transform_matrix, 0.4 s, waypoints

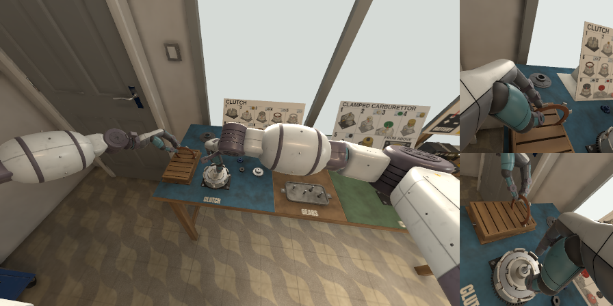R 612 119 128, 1 0 -100, 82 57 1, 27, tips 22 25 153, 22 91 155, 9 54 93. L 710 343 108, 5 -70 -71, -100 -2 -4, 7, tips 22 -44 153, 30 -71 155, 5 -70 155. Base. Head 6 46. Camera 185 9 646, 69 8 -72, 11 -99 0
right matrix: -0.569 0.822 0.011 0.612 0.822 0.569 0.003 0.119 -0.004 0.011 -1.000 0.128; gripper: 0.027; thumb: 0.022 0.025 0.153; index: 0.022 0.091 0.155; middle: 0.009 0.054 0.093
left matrix: -0.012 -0.999 0.046 0.710 -0.713 -0.024 -0.701 0.343 0.702 -0.041 -0.711 0.108; gripper: 0.007; thumb: 0.022 -0.044 0.153; index: 0.030 -0.071 0.155; middle: 0.005 -0.070 0.155
base: 0.000 0.000 0.000
head: 0.109 0.799

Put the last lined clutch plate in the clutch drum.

right gripper: 0.028; middle: 0.008 0.055 0.093
left gripper: 0.000; thumb: 0.022 -0.050 0.152; index: 0.030 -0.065 0.154; middle: 0.006 -0.066 0.154
head: 0.107 0.799
